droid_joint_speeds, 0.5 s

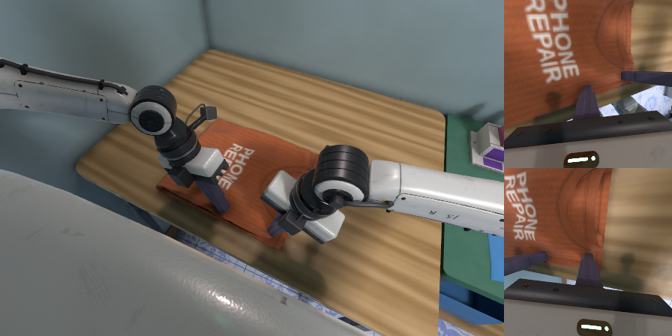R joints 75 15 -96 110 -109 70 -74, 332 64 820, 0 26 -96, -16 -95 -26, 0. L joints 88 68 -111 127 88 -54 51, 331 189 829, -2 -37 -93, -6 -93 37, 0. Torso joints 356. Base. Head 24 54. Camera 136 29 1315, 53 24 -81, 41 -91 0

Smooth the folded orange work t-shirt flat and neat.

[0.00, 0.00, 0.00, 0.00, 0.00, 0.00, 0.00, 1.00, 0.02, 0.07, 0.00, -0.02, -0.01, -0.10, -0.06, 1.00, 0.000, 0.000, 0.000, 0.000, 0.00, 0.00]
